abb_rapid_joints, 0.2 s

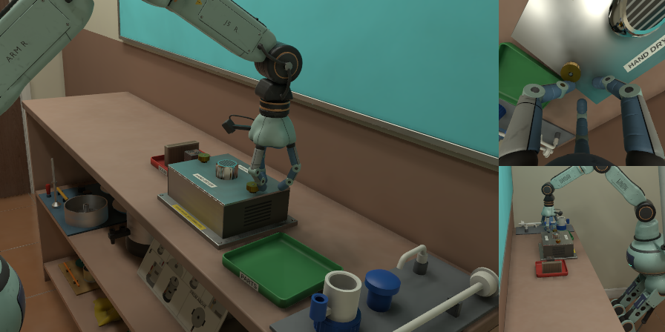R joints 13 29 84 3 58 -30, 529 -124 108, 1 0 -100, 96 27 1, 33, tips 0 -20 144, 23 13 147, -23 14 146. Torso joints 243. Base. Camera -60 -831 502, 56 74 -36, 81 -58 6
MoveAbsJ [13.1,28.6,84.0,2.6,57.7,-29.9], vmax, fine, tool0;
g_MoveTo 33.1;
Set_thumb [0.0,-20.0,144.3];
Set_index [23.2,13.2,146.7];
Set_middle [-23.2,13.6,146.1];
Set_torso [243.4];
Set_base [0.0,0.0,0.0];

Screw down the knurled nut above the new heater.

MoveAbsJ [12.8,25.1,90.5,2.5,54.8,-29.8], vmax, fine, tool0;
g_MoveTo 38.8;
Set_thumb [0.0,-28.8,147.3];
Set_index [23.5,13.2,146.3];
Set_middle [-23.4,13.6,146.1];
